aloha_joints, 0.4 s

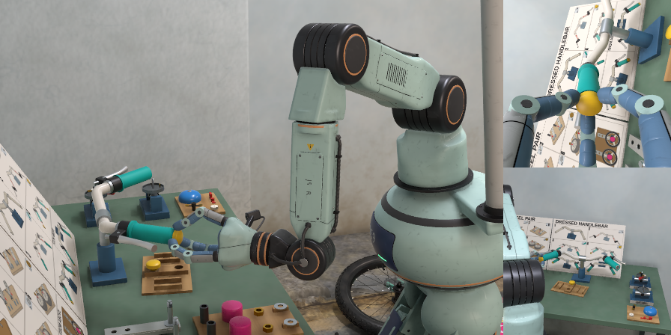R joints -41 55 112 -111 91 6, 511 171 152, 88 -48 0, 13 23 -97, 22, tips 0 -17 145, 19 11 145, -16 10 144. Torso joints 289. Base. Camera 577 1471 733, -15 -93 -33, -99 16 -1
[-0.714, 0.959, 1.952, -1.933, 1.593, 0.107, 0.16, 0.000, -0.017, 0.145, 0.019, 0.011, 0.145, -0.016, 0.010, 0.144, 0.289, 0.000, 0.000, 0.000]

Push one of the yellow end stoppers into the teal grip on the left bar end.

[-0.726, 0.958, 1.957, -1.920, 1.599, 0.112, 0.05, 0.000, 0.009, 0.129, -0.015, -0.009, 0.121, 0.016, -0.009, 0.121, 0.289, 0.001, 0.000, -0.002]
